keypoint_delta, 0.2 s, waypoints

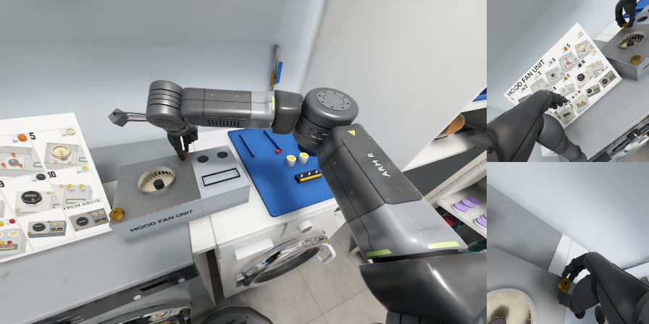R -176 333 403, 0 100 0, -21 0 98, 26, tips 16 26 124, 24 68 126, 5 67 125, -10 41 58, -22 41 53. L -487 241 25, 0 100 0, 25 0 -97, 96, tips 15 12 123, 21 -106 124, 4 -106 125, -13 -107 122, -28 -104 102. Base. Head -20 35. Camera 444, 3 67 74, 100 -5 0

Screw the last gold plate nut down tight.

R501500502534500521464499478t499500500i500500500m501501500r500499506l501499505 L500500499500500502499499502 B500500500 E503500
